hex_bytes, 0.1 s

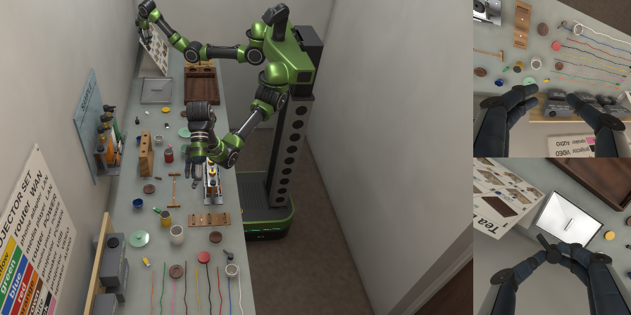R -491 975 2000, 1 100 0, 68 0 -73, 14, tips 0 -16 145, 12 15 146, -12 15 146. L -93 898 814, -16 95 -25, 30 -20 -93, 42, tips 0 30 146, 12 -29 146, -12 -29 147. Base. Camera 1288, 5 69 72, 100 -7 0

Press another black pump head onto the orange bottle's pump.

8018077FB800800800FFF800800800800800800800800800805806801800800800ABB800800800800800800800800800800800800
